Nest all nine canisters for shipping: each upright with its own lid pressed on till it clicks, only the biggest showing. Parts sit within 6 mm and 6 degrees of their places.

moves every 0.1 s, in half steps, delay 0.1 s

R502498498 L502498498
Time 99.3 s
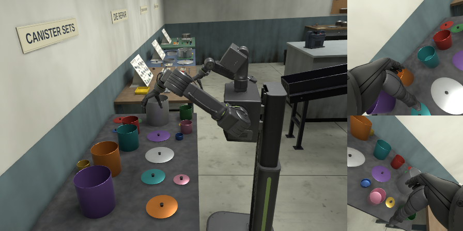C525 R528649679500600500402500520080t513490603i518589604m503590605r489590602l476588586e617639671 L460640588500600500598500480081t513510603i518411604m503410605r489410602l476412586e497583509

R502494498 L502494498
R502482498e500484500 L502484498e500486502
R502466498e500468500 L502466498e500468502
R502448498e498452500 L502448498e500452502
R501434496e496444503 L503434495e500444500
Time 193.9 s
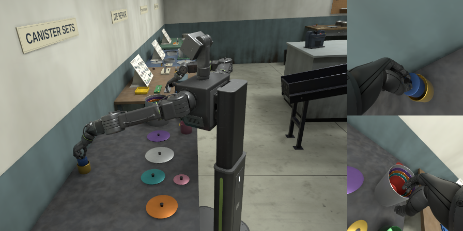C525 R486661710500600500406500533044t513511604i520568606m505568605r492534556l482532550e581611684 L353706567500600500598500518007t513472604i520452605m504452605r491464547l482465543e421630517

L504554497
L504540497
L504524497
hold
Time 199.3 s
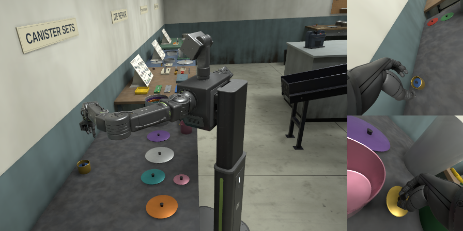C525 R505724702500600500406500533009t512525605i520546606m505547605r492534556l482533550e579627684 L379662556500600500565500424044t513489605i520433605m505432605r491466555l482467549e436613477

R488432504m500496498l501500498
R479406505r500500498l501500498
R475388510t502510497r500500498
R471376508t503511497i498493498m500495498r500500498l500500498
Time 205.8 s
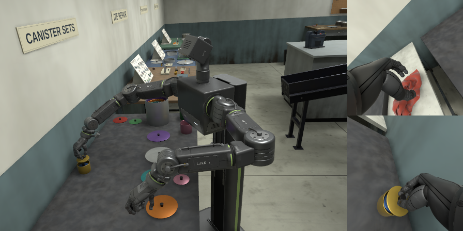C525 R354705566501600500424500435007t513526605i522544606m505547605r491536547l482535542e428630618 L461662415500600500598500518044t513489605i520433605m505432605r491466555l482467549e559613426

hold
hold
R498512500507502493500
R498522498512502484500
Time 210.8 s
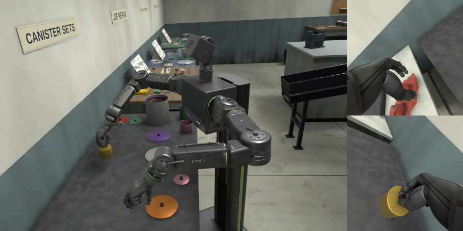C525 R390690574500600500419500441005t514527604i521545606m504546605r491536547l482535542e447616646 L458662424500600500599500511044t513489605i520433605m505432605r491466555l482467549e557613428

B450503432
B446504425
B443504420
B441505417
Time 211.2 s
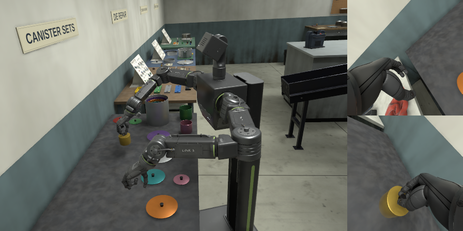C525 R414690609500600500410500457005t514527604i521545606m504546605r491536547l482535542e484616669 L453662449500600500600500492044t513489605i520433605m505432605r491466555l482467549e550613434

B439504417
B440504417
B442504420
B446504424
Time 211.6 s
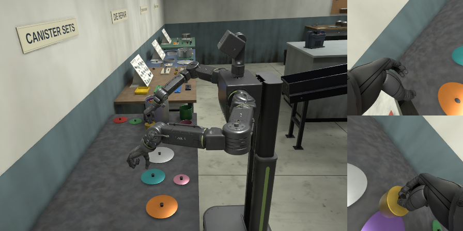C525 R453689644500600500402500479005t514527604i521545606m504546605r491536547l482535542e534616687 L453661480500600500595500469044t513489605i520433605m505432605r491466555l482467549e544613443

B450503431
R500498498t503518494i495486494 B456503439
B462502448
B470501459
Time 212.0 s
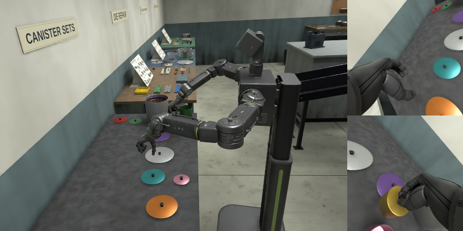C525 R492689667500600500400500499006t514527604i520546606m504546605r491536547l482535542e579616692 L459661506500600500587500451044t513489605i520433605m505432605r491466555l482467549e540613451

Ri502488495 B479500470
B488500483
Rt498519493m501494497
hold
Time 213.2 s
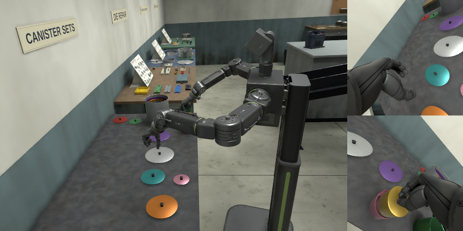C525 R511689675500600500400500508005t515527604i520542605m506547605r491536547l482535542e601616691 L463662517500600500582500443044t513489605i520433605m505432605r491466555l482467549e539613455

hold
R500496498
R496498499
R496498499
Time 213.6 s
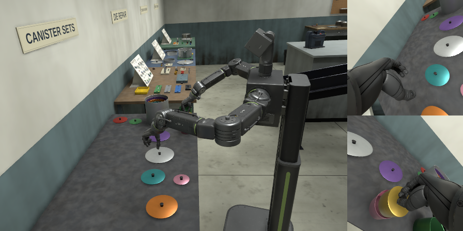C525 R511689675500600500400500508005t515527604i520542605m506548605r491536547l482535542e601616691 L463662517500600500582500443044t513489605i520433605m505432605r491466555l482467549e540613455

hold
hold
hold
hold
Rt498518494i498494498m498490495
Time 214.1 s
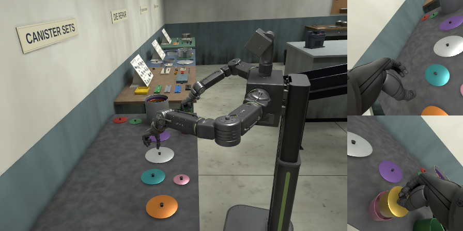C525 R510689675500600500400500508005t515527604i520542605m506548605r491536547l482535542e600616691 L463662517500600500582500443044t513489605i520433605m505432605r491466555l482467549e540613455

hold
R502498502
Rm500489494
hold
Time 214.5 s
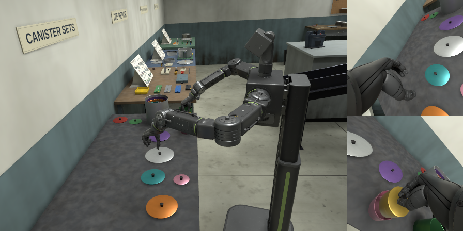C525 R510689675500600500400500508004t515528604i520543605m504548605r491536547l482535542e600616691 L463662517500600500582500443044t513489605i520433605m505432605r491466555l482467549e540613455

hold
hold
hold
hold
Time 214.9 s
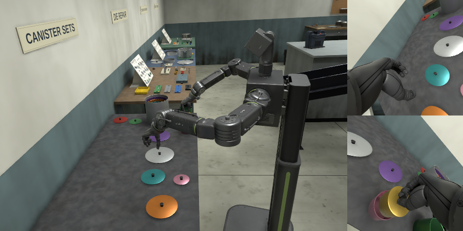C525 R510690675500600500400500508005t515527605i520543605m506548605r491536547l482535542e600616691 L463662517500600500582500443044t513489605i520433605m505432605r491466555l482467549e540613455

R500502498
R498508498
R496518499
R498528498
R500538498502500500500
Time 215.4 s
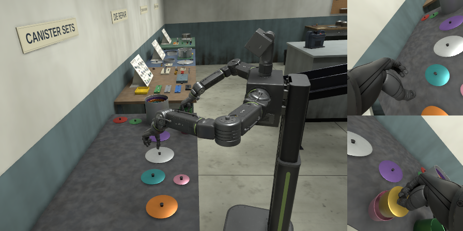C525 R509691675500600500400500508005t515527605i520542605m506548605r491536547l482535542e599617691 L463662517500600500582500443044t513489605i520433605m505432605r491466555l482467549e540613455

R503548493506500501500
R503560492512500500500
R503570492514500500500t498518493i498495498
R503568493
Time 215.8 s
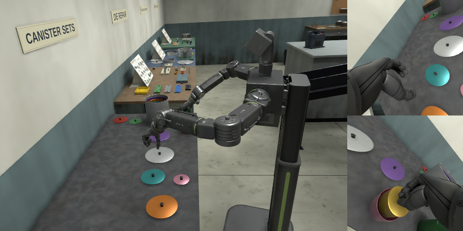C525 R509698674500600503400500508005t515527605i520542605m506548605r491536547l482535542e597620690 L463662517500600500582500443044t513489605i520433605m505432605r491466555l482467549e540613455

R503560495506500501500
R504546497
R502532498
R502518500
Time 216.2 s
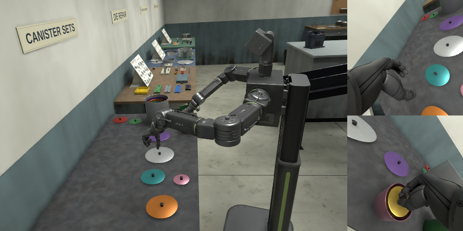C525 R509709674500600507400500508005t514527605i519543605m506548605r491536547l482535542e594626689 L463662517500600500582500443044t513489605i520433605m505432605r491466555l482467549e540613455

hold
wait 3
Rt499509497i500498499m499494497
R502498500t501500500i501500500m500499500
Rt500499500i500501500m500501500
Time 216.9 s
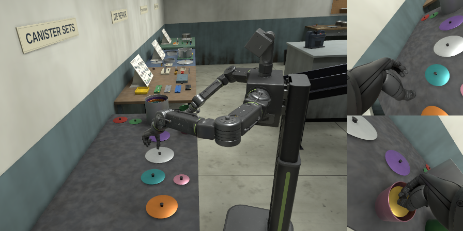C525 R509711674500600508400499508006t514527604i520543605m506548606r491536547l482535542e593628688 L463662517500600500582500443044t513489605i520433605m505432605r491466555l482467549e539613455

R502496500t500498500i500502500m500502500
R502488500t500498500i499503500m500502500
R502478500t500497500i499503500m500502500e498480502 L504502501
R504466501t499492499i499513499m500508499r500499503l500499501e501476504 L517522508
R507456503t498487499i500519499m500514498l500499504 L533548515
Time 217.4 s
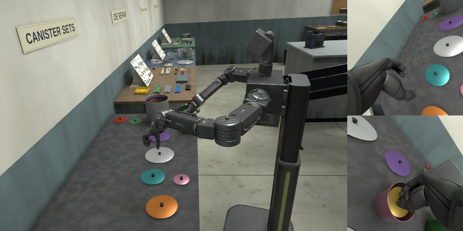C525 R509710673500600508400499508012t515524605i519546606m506552606r491536547l482535542e594627688 L463662517500600500582500443044t513489605i520433605m505432605r491466555l482467549e540613455

R516438514498500500500t499486500i500520500m499516499r500498506 L548576525
R524422527t499492500i501512500m499510500r500500504l501499505 L559594532
R534408539496500499500t500498500r500500502 L566604535
R539402545494500499500r500500502l501499503 L568608536
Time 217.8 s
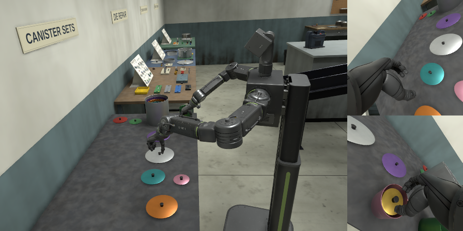C525 R511701675500600507400499508043t513510604i519566605m505567605r491534552l482533547e598621690 L469672520500600500582500443044t513489605i520433605m505432605r491466555l482467549e541616455

R542400548 L570608536
R544398548494498499500r500500502 L568610536
R544398548494498499500 L568610536
R544398548r500500501 L568610536
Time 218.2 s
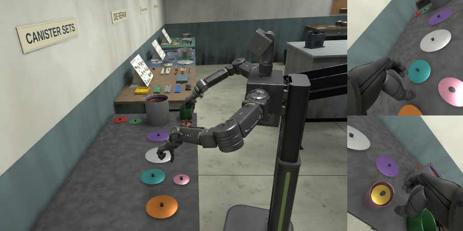C525 R517685683500600505400499508044t513511604i520567605m505568605r491534554l482532549e609615693 L480690526500600500582500443044t513489605i520433605m505432605r491466555l482467549e540620455

R541400546494500501500 L568608534e474540526
R539404545 L566602535e472544530
R534418537496500499500 L557586530e476540528
R526438528 L544568522500500502500
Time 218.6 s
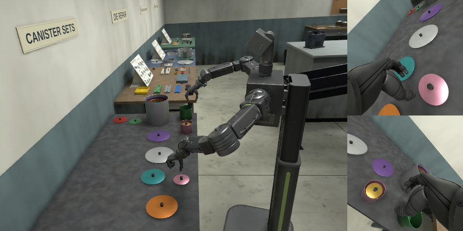C525 R523670690499600502400499508043t513511604i520567605m505568605r491534555l482532550e620612694 L490707532501600500582499443044t513489605i520433605m505432605r491466555l482467549e536626459

R517462518498500498500 L526542512
hold
L506506501
R502496500
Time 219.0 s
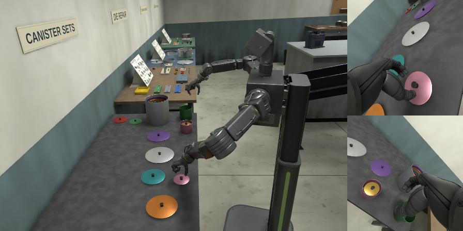C525 R527662694500600500400500508043t513511604i520567605m505568605r491534555l482532550e624612694 L496716535500600500582500443044t513489605i520433605m505432605r491466555l482467549e534630462

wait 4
L500498500
hold
hold
L500500500
hold
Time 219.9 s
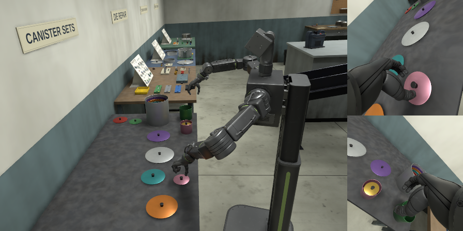C525 R527661694500600500400500508043t513511604i520567605m505568605r491534555l482532550e624612694 L496716535500600500582500443044t513489605i520433605m505432605r491466555l482467549e534630462

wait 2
L501510496t500495500i500505500m500505500l501501501
L501522496
L501532496t500495500m500505500
L502536498t500495500i500504500m500505500
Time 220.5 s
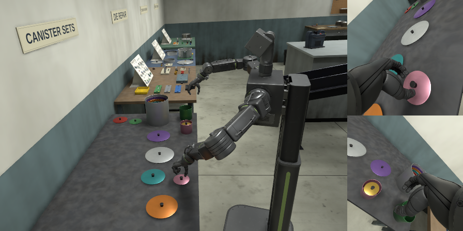C525 R527661694500600500400500508043t513511604i520567605m505568605r491534555l482532550e624612694 L495719535500600500582500443036t513486605i520437605m505437605r491466555l482467550e534631462

L500530498i500504500m500505500
L502524498t500496500i500504500m500505500
L500514498t499495500i500504500m500505500
L502508498i500504500m500505500
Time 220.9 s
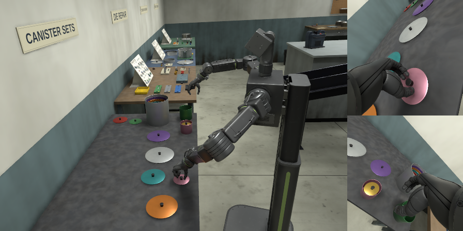C525 R526661694500600500400500508043t513511604i520567605m505568605r491534555l482532550e624612694 L495723535500600500582500443027t513481605i520441605m505442605r491466555l482467550e533634464

L502504500t500495500i500504500m500505500
L502502500t500495500i500504500m500505500
L502502500t500495500i500504500m500505500
L502502500t500495500i500504500m500505500
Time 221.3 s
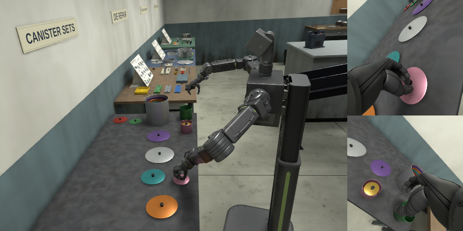C525 R527661694500600500400500508043t513511604i520567605m505568605r491534555l482532550e624612694 L495724534500600500582500443017t513476605i520446605m505448605r491466555l482467550e533635464

Lt500494499i500504500m500505500
Lt500493499i500504500m500501500
L500500500t500492499i500505500
L502496498t500496499i500501500m500502499
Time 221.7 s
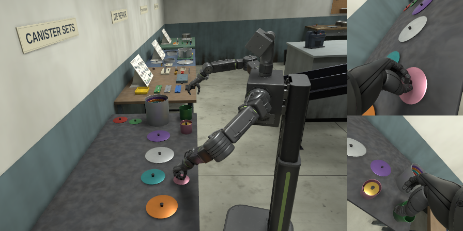C525 R527661694500600500400500508043t513511604i520567605m505568605r491534555l482532550e624612694 L495724535500600500582500443011t512474605i520450605m505451606r491466555l482467550e533635464

L502488498t501492498i499502499m500505498r500500499l500500499
L502478498500502500500t501488496i499504498m500507497r500500497l500500498
L506466499500510500500t501491497i499504498
L510460499500520500500t501491497l501500498
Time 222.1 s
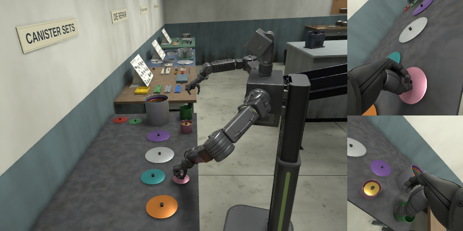C525 R526661694500600500400500508043t513511604i520567605m505568605r491534555l482532550e624612694 L495722534500600500582500443008t513472605i520450605m505452605r492467554l482467549e533634463

L514450498500530500500r500500498l501500498
L518442495500538500500r500500498
L520436497500544500500t500490497i499504499r500500498l500500498
L520434497500546500500t500489496i499505498r500500498l500500498
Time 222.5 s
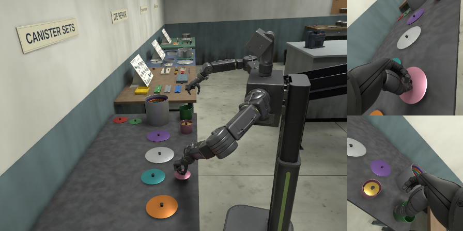C525 R527661694500600500400500508043t513511604i520567605m505568605r491534555l482532550e624612694 L497714534500600499572500430008t513472605i520450605m506452605r492467551l483467547e535629460

L520434497502544500500t500488496m499506497r500500498
L520438497502542498500r500500498l500499498
L518446497502536498500r500499498
L514458500500530498500e516486487
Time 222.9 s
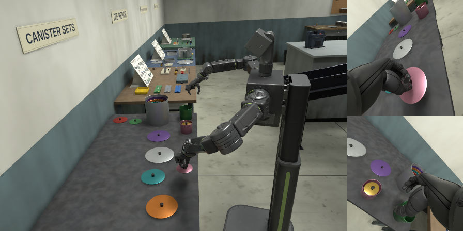C525 R527661694500600500400500508043t513511604i520567605m505568605r491534555l482532550e624612694 L500704534500600500553500415008t513471604i520450605m505453605r492467549l482467544e539622456

L510474501500520500500e511498492
L506486499500510500500e504500497
hold
hold
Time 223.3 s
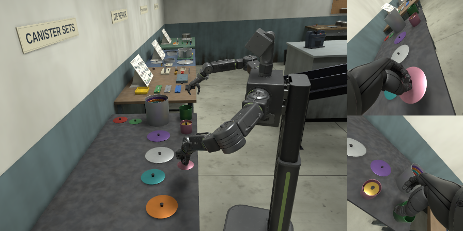C525 R527661694500600500400500508043t513511604i520567605m505568605r491534555l482532550e624612694 L502700534500600500543500410008t513471604i520450605m505453605r492466548l482466544e541620455

hold
hold
B501498497
B505491490
B511481479
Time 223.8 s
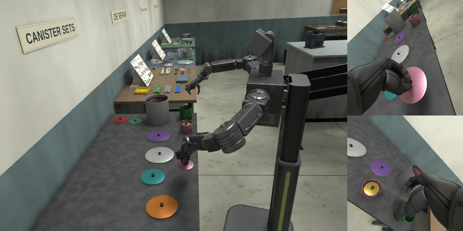C525 R527661694500600500400500508043t513511604i520567605m505568605r491534555l482532550e625612694 L502700534500600500543500410008t513471604i520450605m505453605r492466548l482466544e541620455

B517470467
B521460455
B525451446
B528445440
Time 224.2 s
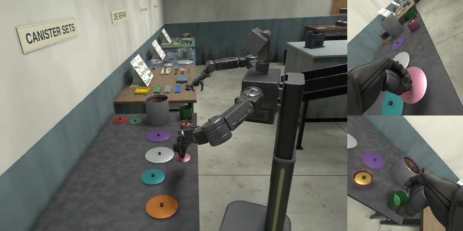C525 R536661714501600500401500517043t513511604i520567605m505568605r491534555l482532550e634612705 L498700556500600500535500406008t513471604i520450605m505453605r492466548l482466544e530620475

B530441435
B531438431
B531437430
B531438432
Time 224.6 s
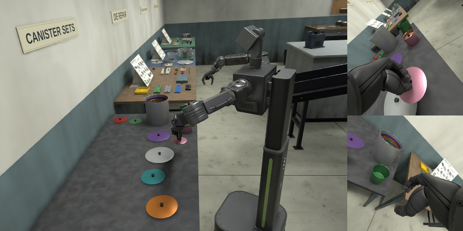C525 R563661753501600500406500534043t513511604i520567605m505568605r491534555l482532550e657612726 L496700605500600500517500402008t513471604i520450605m505453605r492466548l482466544e513620518

B529442436
B527447442
B524455449
B520463459
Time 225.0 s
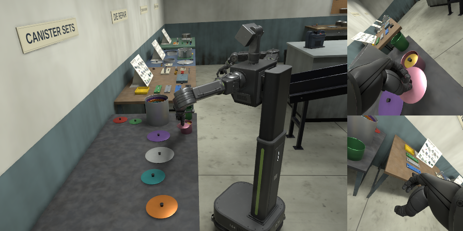C525 R597662787500600500414500551043t513511604i520567605m505568605r491534555l482532550e685612743 L504700654500600499499499400008t513471604i520450605m505453605r492466548l482466544e505620565

B514473470
B509484482
Lt499489496i499506498m500505498r500499499l500499499
hold
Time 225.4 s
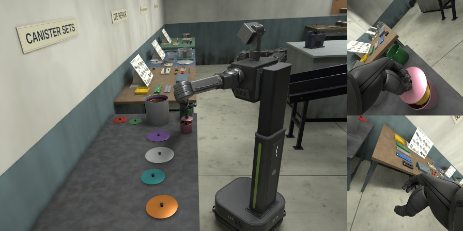C525 R616662802500600500419500559043t513511604i520567605m505568605r491534555l482532550e699612750 L512700677500600499490499401008t513471604i520450605m505453605r492466548l482466544e504620588

hold
hold
hold
Lt501489497r499499500
